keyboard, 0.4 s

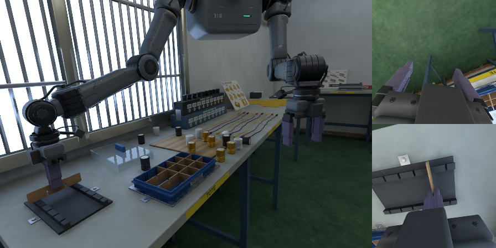R -396 284 536, 0 100 -1, -81 0 58, 2. L 341 211 590, 0 100 0, -97 0 -25, 94. Base. Camera 332, -1 24 97, 100 6 0

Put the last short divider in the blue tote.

R> d47 r47 w4 q13 x2
